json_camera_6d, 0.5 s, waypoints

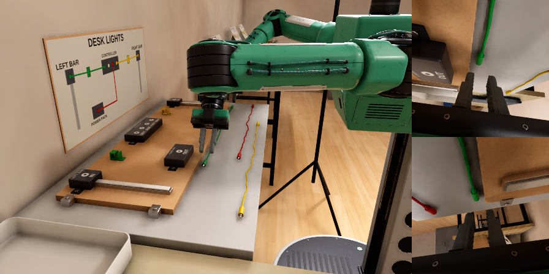R 118 -183 1440, 12 40 91, -98 -7 17, 19. L 2 34 919, -12 92 -36, 98 5 -20, 20. Base. Camera 425, -1 -93 -37
{"right": {"position": [0.118, -0.183, 1.440], "rotation": [-0.135, 0.912, -0.387, -0.983, -0.075, 0.167], "gripper": 0.019}, "left": {"position": [0.002, 0.034, 0.919], "rotation": [0.163, 0.380, 0.910, 0.979, 0.053, -0.198], "gripper": 0.020}, "base": [0.000, 0.000, 0.000]}

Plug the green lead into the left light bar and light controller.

{"right": {"position": [0.125, -0.180, 1.447], "rotation": [-0.151, 0.912, -0.381, -0.974, -0.072, 0.214], "gripper": 0.019}, "left": {"position": [0.002, 0.035, 0.920], "rotation": [0.172, 0.399, 0.901, 0.974, 0.071, -0.217], "gripper": 0.017}, "base": [0.000, 0.000, 0.000]}
